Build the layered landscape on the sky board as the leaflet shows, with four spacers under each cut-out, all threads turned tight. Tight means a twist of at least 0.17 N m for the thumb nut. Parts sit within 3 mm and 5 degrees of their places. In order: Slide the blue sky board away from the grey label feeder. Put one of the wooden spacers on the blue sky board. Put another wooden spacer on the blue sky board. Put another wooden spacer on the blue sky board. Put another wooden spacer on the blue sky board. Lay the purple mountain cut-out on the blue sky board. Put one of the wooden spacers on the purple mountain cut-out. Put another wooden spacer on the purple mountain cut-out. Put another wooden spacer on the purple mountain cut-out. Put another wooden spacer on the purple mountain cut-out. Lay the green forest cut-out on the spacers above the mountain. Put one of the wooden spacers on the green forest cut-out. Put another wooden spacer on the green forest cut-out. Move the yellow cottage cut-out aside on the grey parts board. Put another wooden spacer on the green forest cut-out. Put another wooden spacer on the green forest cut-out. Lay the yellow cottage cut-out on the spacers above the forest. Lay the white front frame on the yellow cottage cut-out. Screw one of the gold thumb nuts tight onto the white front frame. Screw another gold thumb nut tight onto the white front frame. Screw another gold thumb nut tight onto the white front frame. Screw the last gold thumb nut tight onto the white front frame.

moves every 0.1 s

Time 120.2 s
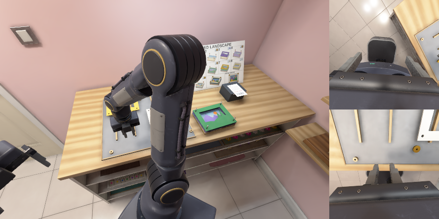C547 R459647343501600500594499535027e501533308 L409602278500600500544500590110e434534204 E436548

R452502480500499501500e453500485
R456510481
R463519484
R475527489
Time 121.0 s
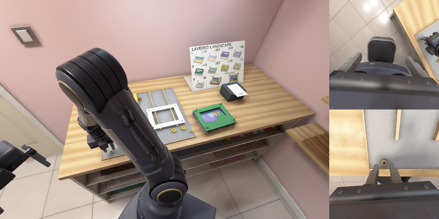C547 R433663333501600500594499535027e468540305 L409602278500600500544500590110e435534204 E436548

hold
hold
hold
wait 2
R502499499
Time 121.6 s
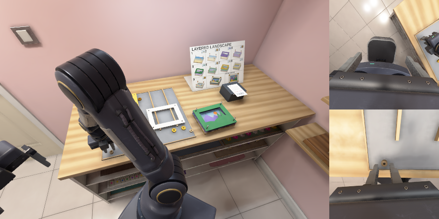C547 R433663333500600500593500536027e467540305 L409602278500600500544500590110e435534204 E436548

hold
hold
hold
R500503500
R500507500
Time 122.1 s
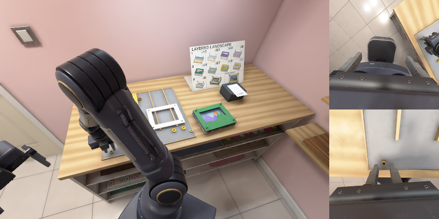C547 R434664333500600500593500536027e467540305 L409602278500600500544500590110e435534204 E436548

R500510500
R501513499
R501511499
R501508500
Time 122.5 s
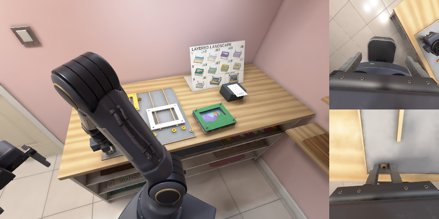C547 R434669333500600500593500536027e463543307 L409603278500600500544500590110e435534204 E436548

R500504499
R500501499
hold
R501499499500500501473
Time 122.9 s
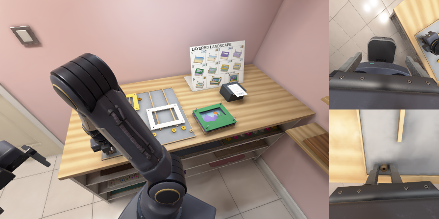C547 R433670333500600500593500536027e462543308 L409602278500600500544500590110e435534204 E436548

hold
hold
R500499500
hold
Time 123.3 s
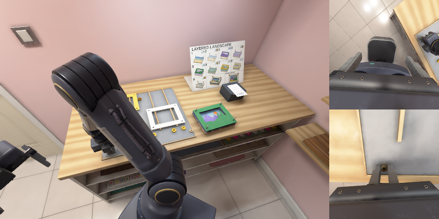C547 R433670333499600500593501536016e463543308 L409602278500600500544500590110e435534204 E436548

hold
hold
hold
R501493499
R501486499
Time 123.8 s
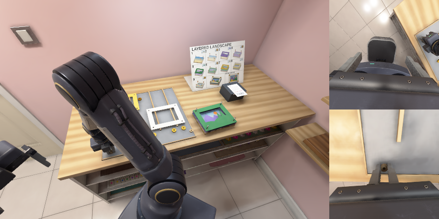C547 R434668333499600500593501536016e464543307 L409603278500600500544500590110e435534204 E436548

R501474499
R502463501
R510458504
R520462510
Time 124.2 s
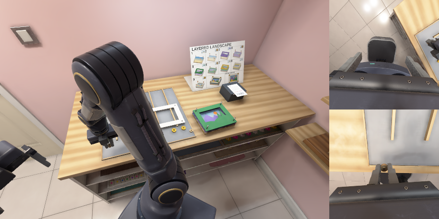C547 R436653335499600500593501536016e476536304 L409603278500600500544500590110e435534204 E436548

R531474517500502499500
R540486522500504499500
R545494524500504499500
R547497524500503500500
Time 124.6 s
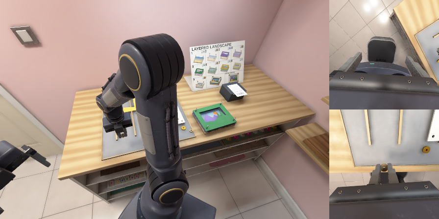C547 R453647344499600500595501531016e494533307 L409602278500600500544500590110e435534204 E436548

R547499524501503500500
R546500525501503499500
R546500525500503499500
R545499524500503499500
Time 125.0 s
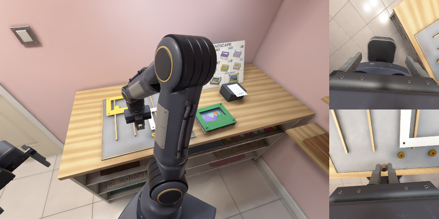C547 R470647354499600500596501528016e509535311 L409602278500600500544500590110e434534204 E436548

R546499524501503500500
R545499524501503500500
R545499525501503499500
R545499525500503499500
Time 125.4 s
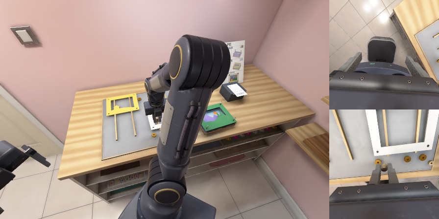C547 R493647366499600500597501523016e515536312 L409602278500600500544500590110e434534204 E436548

R544499524500503500500
R546499525501503500500
R545500524501503499500
R545500524500503499500
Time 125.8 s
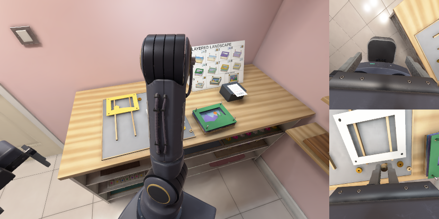C547 R512647377500600500598500518016e501537317 L409602278500600500544500590110e434534204 E436548

R545500524500503500500
R546499524501503500500
R546499523501503500500
R545499522500503500500
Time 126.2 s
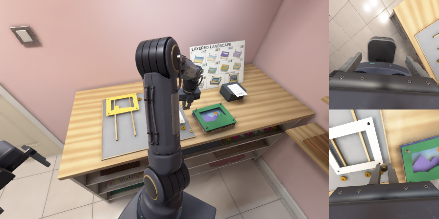C547 R532647388499600500599501513016e497544331 L409603278500600500544500590110e434534204 E436548

R542499521500503500500
R537499518501503499500
R527499513
R517499508501501500500
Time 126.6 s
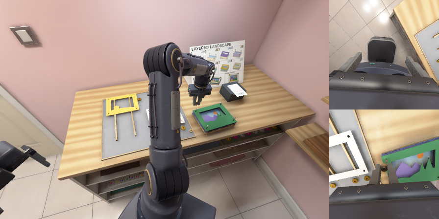C547 R546647395500600500599500510016e499552342 L409602278500600500544500590110e434534204 E436548

R508499503
hold
hold
hold
hold
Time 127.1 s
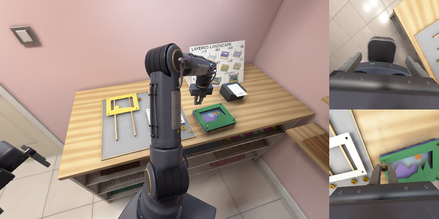C547 R547647396500600500600500510016e500553344 L409602278500600500544500590110e434534204 E436548

R500504497
R500509496
R500512495499500499500
R500513496
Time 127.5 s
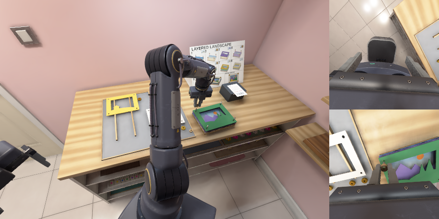C547 R547652395500600500600500510016e500554345 L409602278500600500544500590110e434534204 E436548

R500513497
R501513498
R501513499
R500513499e498509508
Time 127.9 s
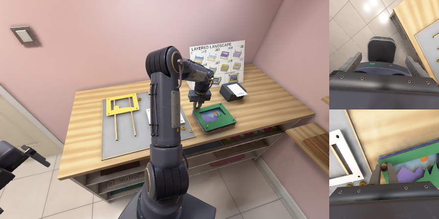C547 R547658394500600499600500510016e500557347 L409602278500600500544500590110e434534204 E436548

R500512499e498508507
R500509499501500500512e500506505
R501505498
hold
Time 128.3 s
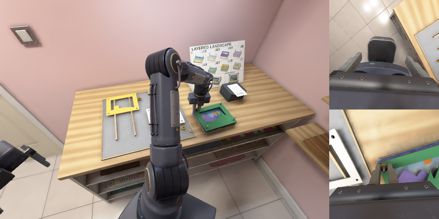C547 R547661394500600500600500510019e500559349 L409602278500600500544500590110e434534204 E436548

hold
hold
R500499499
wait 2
R500493499
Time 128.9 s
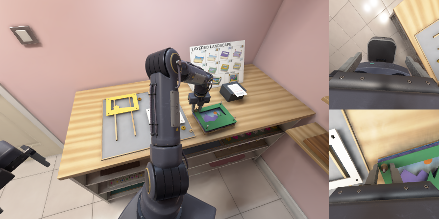C547 R547661394500600500600500510028e500559349 L409602278500600500544500590110e434534204 E436548

R500485499
R501473499
R500466497500501500500
R498471493500506500500
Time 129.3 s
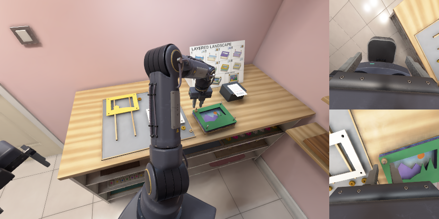C547 R547650394501600500600499508028e500554344 L409602278500600500544500590110e434534204 E436548

R496482489500511501500
R496492487499515501500
R496496487499517500500
R496498487500518500500
